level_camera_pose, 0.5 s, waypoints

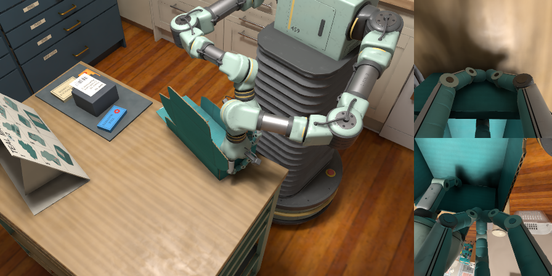R 123 945 769, 12 91 -39, 98 -3 21, 0, tips 0 -9 147, 2 1 143, -10 3 144. L 79 1008 715, 2 100 -3, -36 -2 -93, 9, tips 0 12 145, 7 1 142, -15 -10 147. Base. Camera 1031, -1 77 64, 100 1 0
R531736442512591461598497521000t500500500i500500500m500500500 L520752429502600497464498407009t500500500i500500500m500500500 B500500500

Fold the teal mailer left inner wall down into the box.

R530741442511592464598497520000t500507497i490495495m516499494 L520753429504600494464496407000t500496499i497501499m505503498
